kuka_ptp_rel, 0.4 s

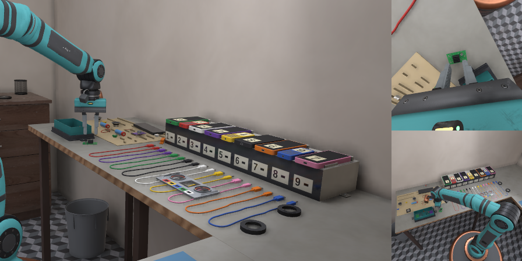R joints -54 -8 120 0 68 -31, 344 395 44, 0 0 -100, -100 8 0, 28. Camera 289 -1100 360, 29 94 -20, 96 -29 5

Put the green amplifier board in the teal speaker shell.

PTP_REL {A1 -0.05, A2 0.48, A3 1.01, A4 0.01, A5 -1.42, A6 0.54}
